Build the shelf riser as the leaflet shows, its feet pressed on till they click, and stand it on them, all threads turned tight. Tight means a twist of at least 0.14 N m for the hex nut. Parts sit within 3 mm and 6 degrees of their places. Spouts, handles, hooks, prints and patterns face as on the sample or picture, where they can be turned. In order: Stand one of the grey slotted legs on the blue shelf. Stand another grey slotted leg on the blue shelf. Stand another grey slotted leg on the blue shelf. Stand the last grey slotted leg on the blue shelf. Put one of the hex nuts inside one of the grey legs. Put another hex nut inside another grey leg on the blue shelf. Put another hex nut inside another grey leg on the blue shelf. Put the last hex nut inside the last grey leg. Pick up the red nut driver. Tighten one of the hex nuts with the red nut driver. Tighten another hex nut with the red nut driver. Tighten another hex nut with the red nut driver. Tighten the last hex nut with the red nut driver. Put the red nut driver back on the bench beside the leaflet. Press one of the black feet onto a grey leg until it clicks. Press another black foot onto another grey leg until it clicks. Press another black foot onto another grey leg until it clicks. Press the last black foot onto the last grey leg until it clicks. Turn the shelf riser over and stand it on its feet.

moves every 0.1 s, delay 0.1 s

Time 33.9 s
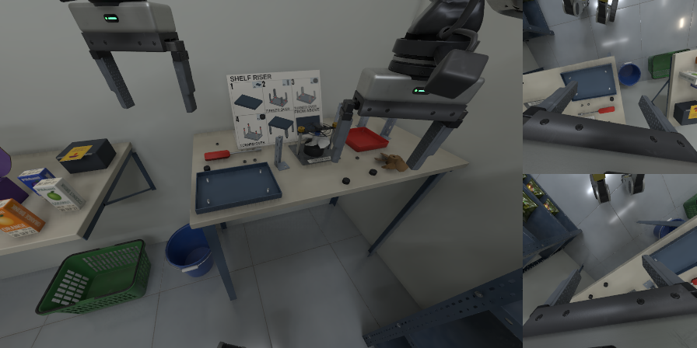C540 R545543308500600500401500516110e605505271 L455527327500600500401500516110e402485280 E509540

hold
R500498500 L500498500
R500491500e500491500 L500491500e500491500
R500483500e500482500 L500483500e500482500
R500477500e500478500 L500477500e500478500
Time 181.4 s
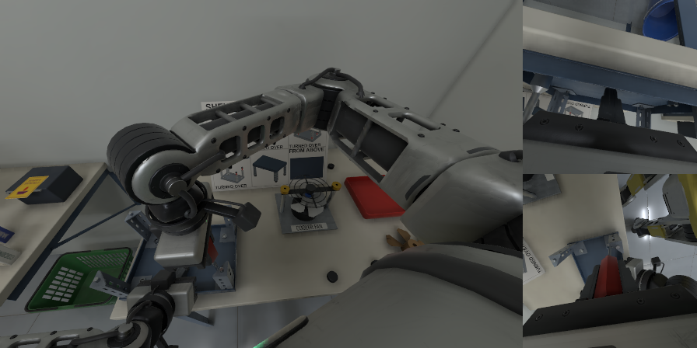C546 R475582281500600500492500400029e529533328 L450622286495570572400500493000e386560236 E474546

R500500501500552500500
R500500501500554500500
R500500500500554500500
R500500500500554500500
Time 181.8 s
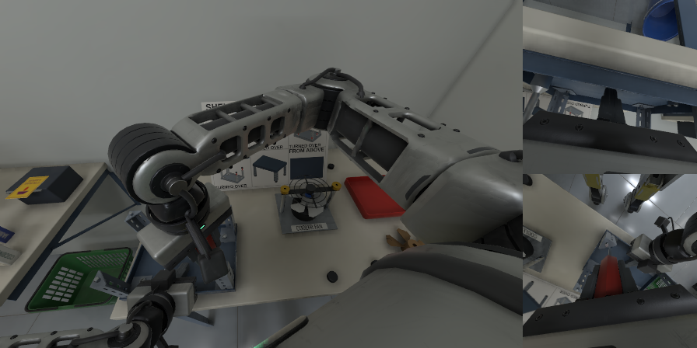C546 R475582281500600500422500437029e529533328 L450621286495570572400500493000e386560236 E474546

R500500500500554500500
R500500500500554500500
R500500500500553500500
R500500501500553500500
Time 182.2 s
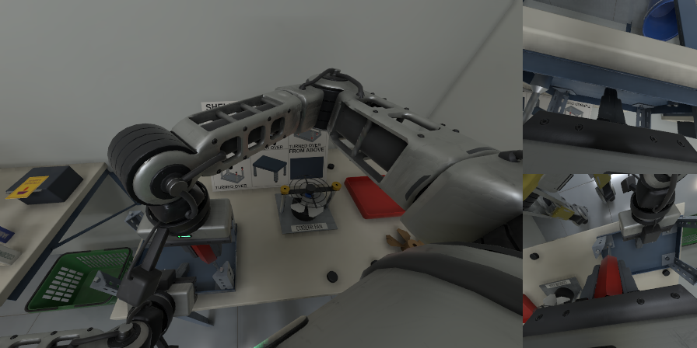C546 R475582281500600500401500514029e529533328 L450621286495570572400500493000e386560236 E474546

R500500501500554500500
R500500501500554500500
R500500500500554500500
R500500500500554500500
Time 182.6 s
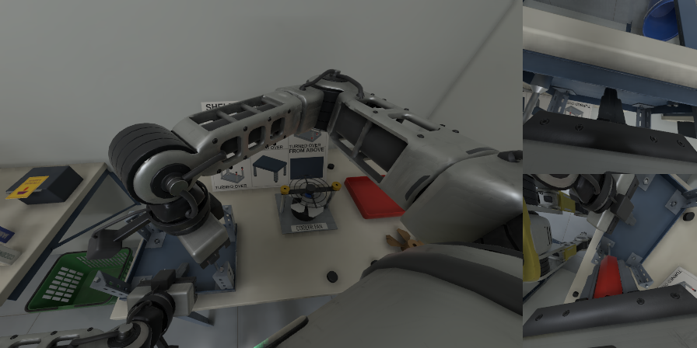C546 R475582281500600500443500582029e529534328 L450621286495570572400500493000e386560236 E474546

R500500500500554500500
R500500500500554500500
R499500500500554500500
R499500500500554500500
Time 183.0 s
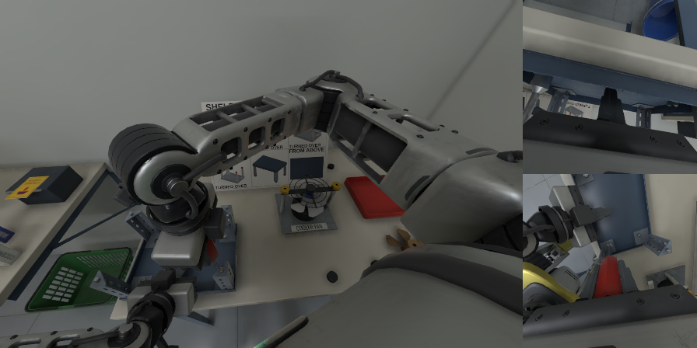C546 R475582281500600500532500595029e528534328 L450621286495570572400500493000e386560236 E474546

R500500501499554500500e501496500
R500500501499553500500
R500500500500553500500
R500500500500554500500
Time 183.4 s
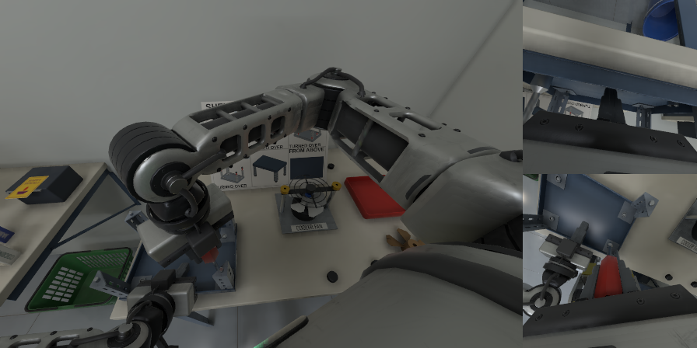C546 R475582281500600500586500551029e529533328 L450621286495570572400500493000e386559236 E474546

R500500500500554500500
R500500500500554500500
R499500500500549500500
R499500500500540500500
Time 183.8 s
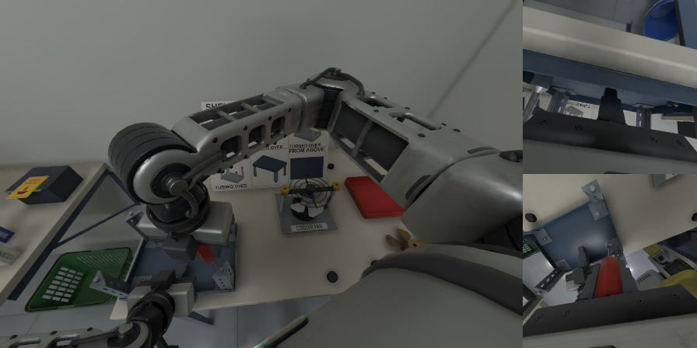C546 R475582281500600500594500467029e529533328 L450621286495570572400500493000e386559236 E474546

R500500500500527500500
R500500500500512500500
hold
hold
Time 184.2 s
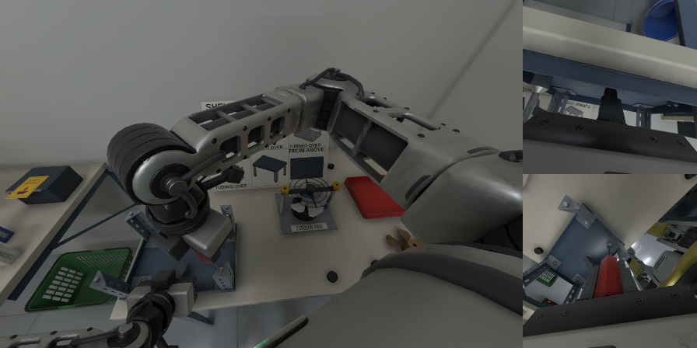C546 R475582281500600500587500451029e528533328 L450621286495570572400500493000e386559236 E474546

R500500501500500500517
hold
hold
hold
R499500500500497500500
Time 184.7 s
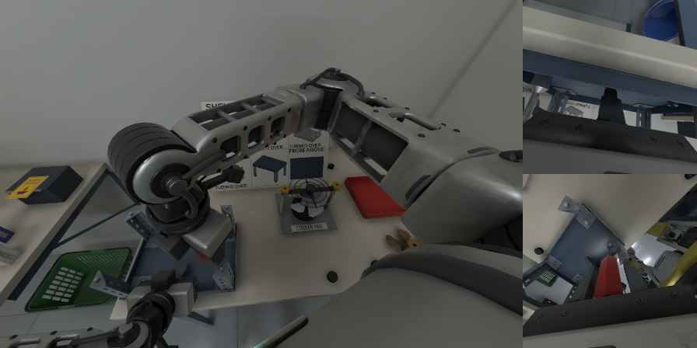C546 R475582281500600500587500451046e529533328 L450621286495570572400500493000e386559236 E474546

R499500500500485500500
R500500500500470500500
R500501500500458500500
R500501500500452500500
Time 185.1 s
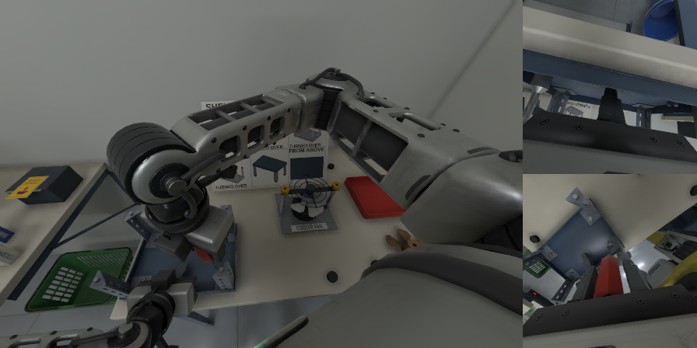C546 R475582281500600500600500490046e529533328 L450621286495570572400500493000e386559236 E474546

R500500500500450500500
R500500500500449500500
R500500501500448500500
R500500501500448500500
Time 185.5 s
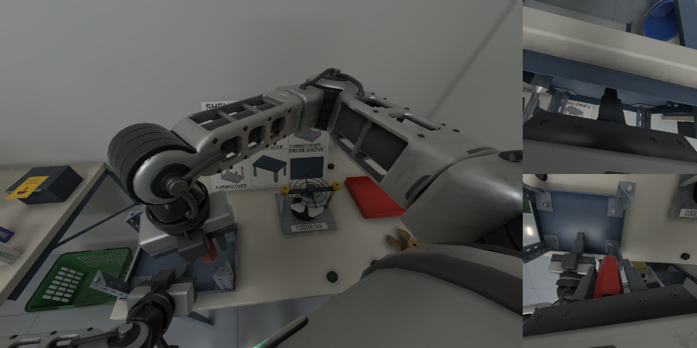C546 R475582281500600500584500555046e529533328 L450621286495570572400500493000e386559236 E474546

R499500500500449500500
R499500500500449500500
R500500500500448500500
R500500500500448500500
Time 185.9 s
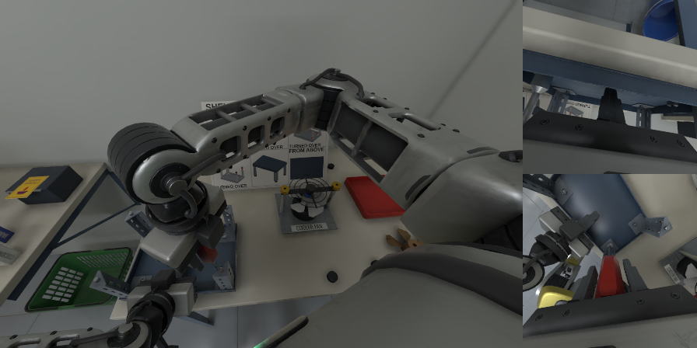C546 R475582281500600500510500599046e529533328 L450621286495570572400500493000e386559236 E474546

R500500500500449500500
R500500501500449500500
R500501501500449500500
R500501500500449500500
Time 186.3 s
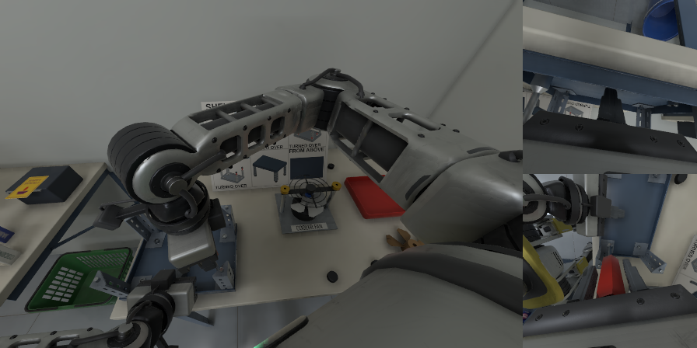C546 R475582281500600500445500583046e529533328 L450621286495570572400500493000e386559236 E474546

R500500500500448500500
R499500500500448500500
R499500500500449500500
R500500500500449500500
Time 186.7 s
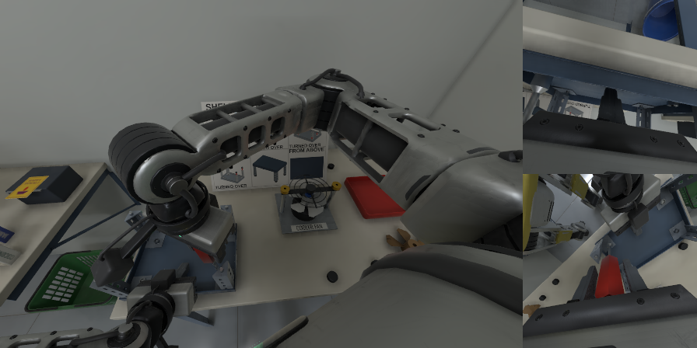C546 R475582281500600500402500520046e529533328 L450621286495570572400500493000e386559236 E474546

R500500501500448500500
R500500501500448500500
R500500500500449500500
R500500500500449500500
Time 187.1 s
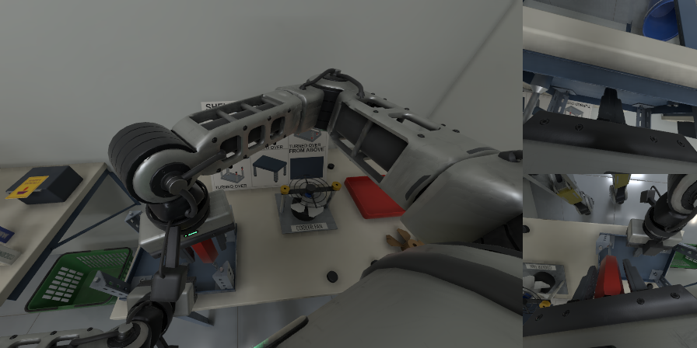C546 R475582281500600500417500444046e529533328 L450621286495570572400500493000e386559236 E474546

R500500500500449500500
R500500500500450500500
R500501500500457500500
R499501501500467500500
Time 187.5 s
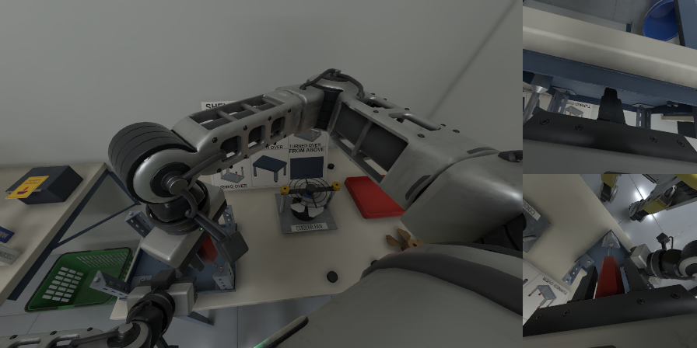C546 R475582281500600500478500402046e529533328 L450621286495570572400500493000e386559236 E474546

R499500501500482500500
R500500500500494500500
R500500500
hold
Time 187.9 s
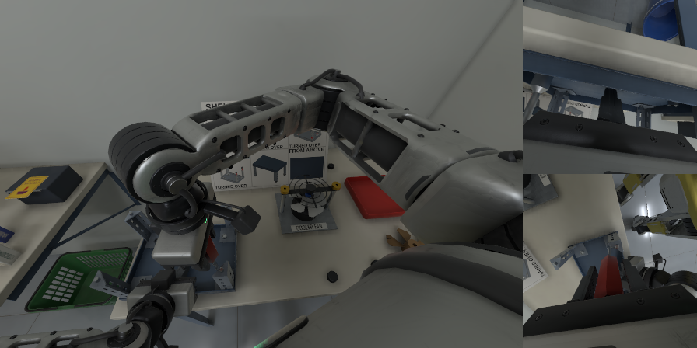C546 R475582281500600500502500400046e529533328 L450621286495570572400500493000e386559236 E474546

R500500500500501500460
R500500500500500500460
R500500500500500500460
R499500500500500500490
R499500500500503500490
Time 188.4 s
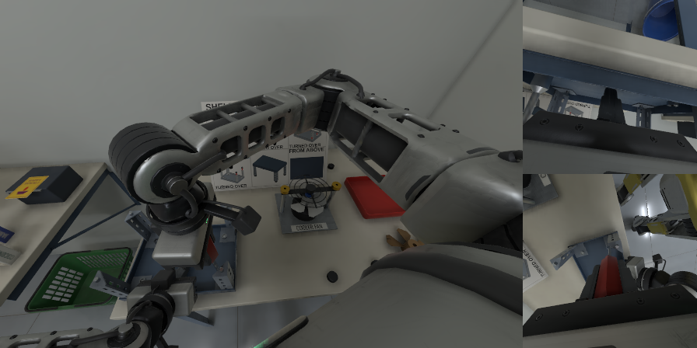C546 R475582281500600500502500400029e529533328 L450621286495570572400500493000e386559236 E474546

R500500501500516500490
R500500501500530500500
R500500500500541500500
R500500500500548500500
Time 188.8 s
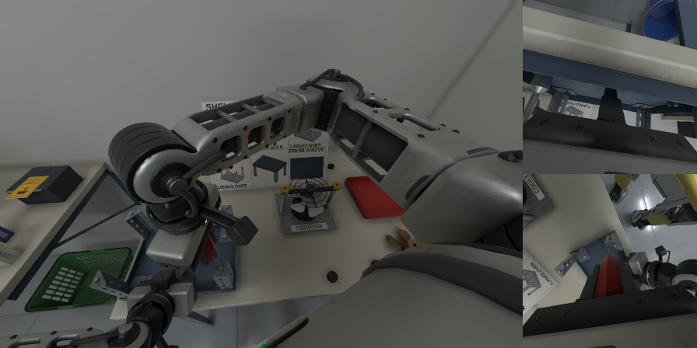C546 R475582281500600500470500405029e529533328 L450621286495570572400500493000e386559236 E474546

R500500500500551500500
R500500500500551500500
R500500500500551500500e501497501
R500500501500552500500
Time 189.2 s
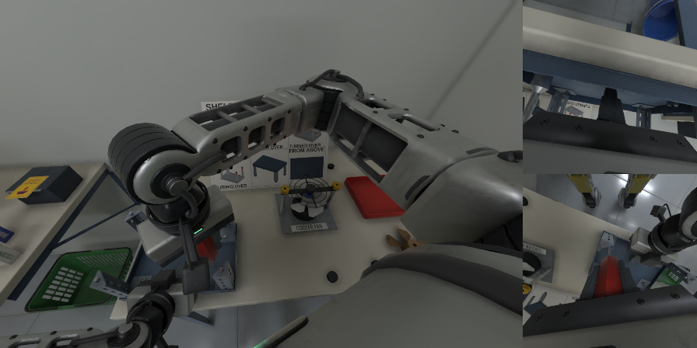C546 R475582281500600500412500453029e529533328 L450621286495570572400500493000e386560236 E474546

R500500501500552500500
R499500501500551500500
R499500500500551500500
R500500500500552500500
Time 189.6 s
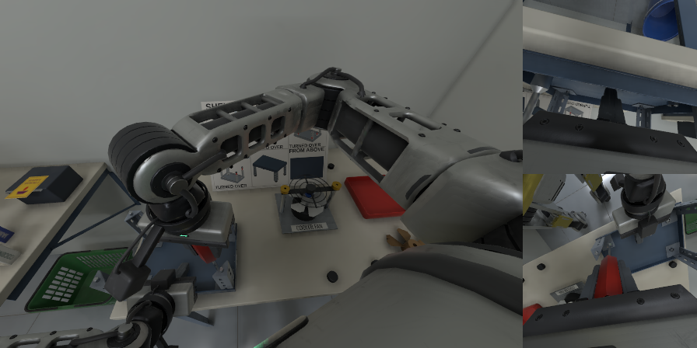C546 R475582281500600500408500539029e529533328 L450621286495570572400500493000e386559236 E474546

R500500500500552500500
R500500500500551500500
R500500500500551500500
R500500500500551500500
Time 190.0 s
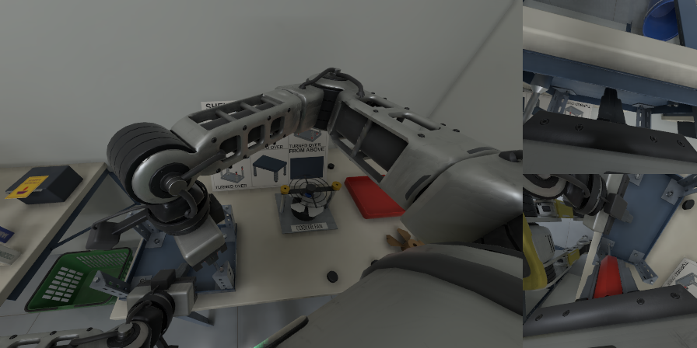C546 R475582281500600500453500588029e529533328 L450621286495570572400500493000e386559236 E474546

R500500500500552500500
R500500500500552500500
R500500501500551500500
R500500501499551500500
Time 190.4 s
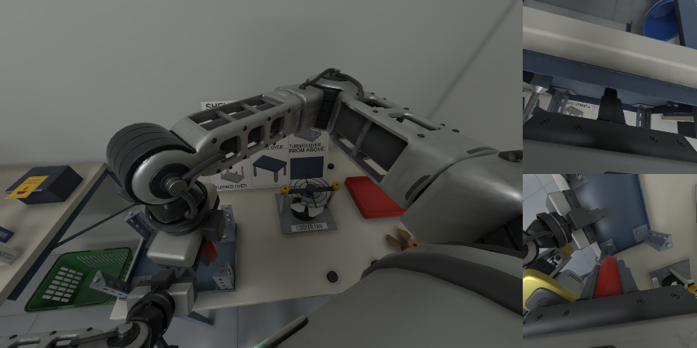C546 R475582281500600500539500592029e529533328 L450621286495570572400500493000e386559236 E474546

R500500500500552500500
R499500500500552500500
R499500500500551500500 L499504499
R500500500500551500500
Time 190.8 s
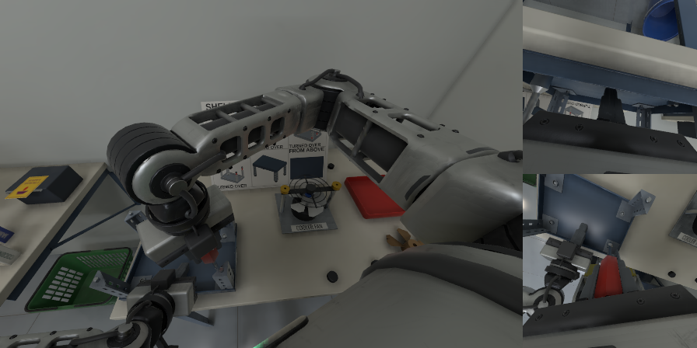C546 R475582281500600500593500537029e528533328 L450621286495570572400500493000e386559236 E474546

R500500500500552500500
R500500501500550500500
R500500501500543500500
R500500500500533500500
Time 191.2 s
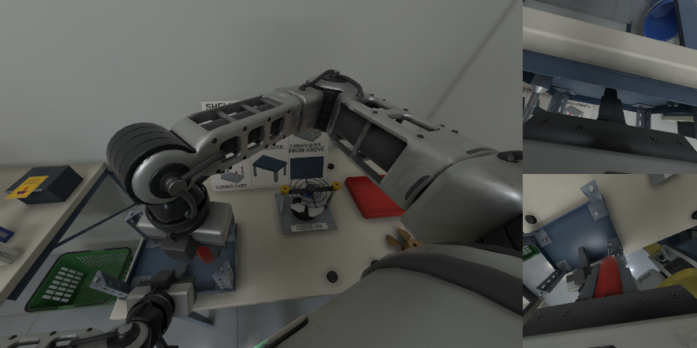C546 R475582281500600500594500466029e529534328 L450621286495570572400500493000e386559236 E474546

R500500500500518500500
R499500500500506500500
hold
hold
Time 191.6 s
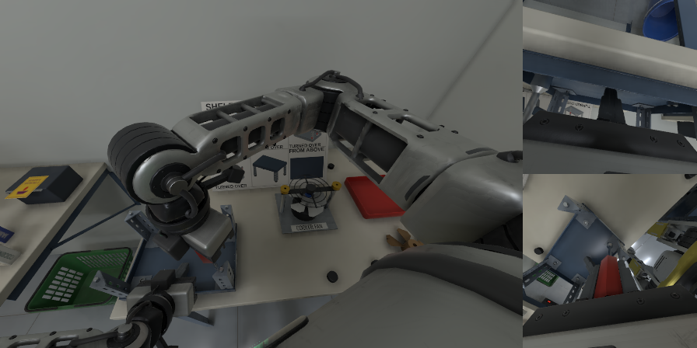C546 R475582281500600500587500451029e528534328 L450621286495570572400500493000e386559236 E474546

R500500500500500500517
hold
hold
hold
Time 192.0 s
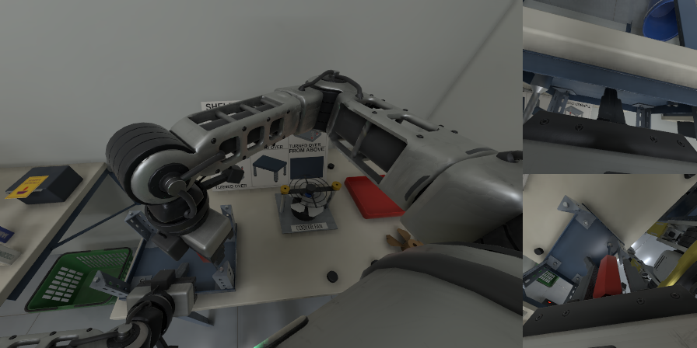C546 R475582281500600500587500450046e528534328 L450621286495570572400500493000e386559236 E474546

R500500501500497500500
R500500501500484500500
R500500500500470500500
R499501500500459500500
